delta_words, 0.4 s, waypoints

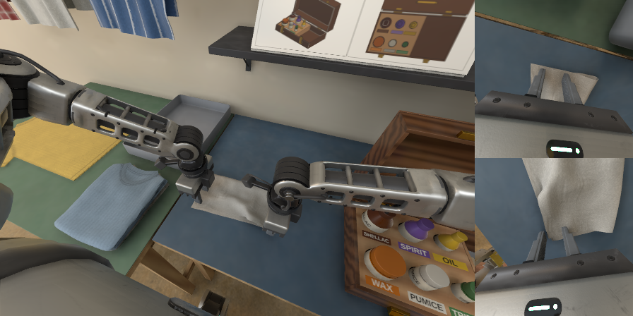R 93 476 195, -2 100 1, 35 0 94, 32. L -107 481 290, 0 100 1, 34 -1 94, 34. Base. Head 20 48. Camera 495, 0 74 67, 100 0 0

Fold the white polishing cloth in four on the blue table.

R up 12 near 3 tipaway 0 open 5 L left 2 up 12 near 1 tipnear 1 open 3 B500500500
